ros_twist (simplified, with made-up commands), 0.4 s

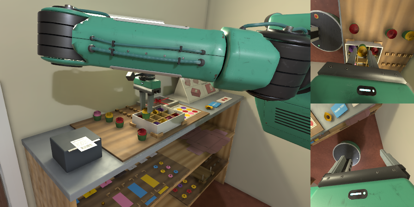R 412 -406 1073, 0 0 -100, 0 -100 0, 110. L 511 255 913, -1 -1 -100, 99 15 -1, 33. Base. Camera -106 654 1195, 77 -55 -33, -57 -82 4

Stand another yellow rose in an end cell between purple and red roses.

right_twist: {linear: {x: 0.000, y: -0.001, z: 0.000}, angular: {x: 0.00, y: 0.00, z: 0.00}}
right_gripper: {position: 0.110}
left_twist: {linear: {x: 0.027, y: -0.041, z: -0.001}, angular: {x: 0.00, y: -0.01, z: 0.20}}
left_gripper: {position: 0.033}
cmd_vel: {linear: {x: 0.000, y: 0.000}, angular: {z: 0.000}}
